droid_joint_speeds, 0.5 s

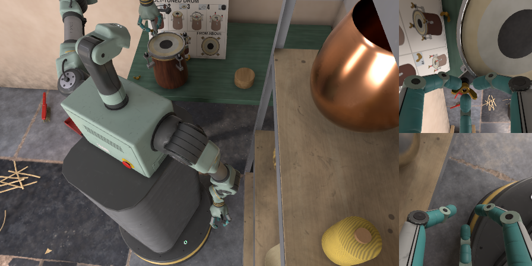R joints 17 20 -109 39 -134 46 117, 87 -314 333, -34 -25 -91, -28 95 -15, 36, tips 0 -26 146, 22 13 147, -22 13 147. L joints 112 46 -115 84 -104 100 -122, 549 327 990, 0 0 -100, -58 -81 0, 23, tips 0 21 131, 17 -6 131, -17 -10 132. Torso joints 337. Base. Camera -249 -478 1839, 43 31 -85, 53 -85 -4

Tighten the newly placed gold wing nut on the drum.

[0.00, 0.00, 0.00, -0.01, 0.00, 0.00, -0.01, 0.75, 0.000, 0.000, 0.000, 0.000, 0.000, 0.000, 0.000, 0.000, 0.000, -0.05, 0.01, 0.09, 0.01, -0.07, 0.06, 2.18, 0.68, 0.000, 0.002, 0.002, 0.004, -0.004, 0.003, -0.002, 0.000, 0.000, 0.001, 0.000, 0.000, 0.000]
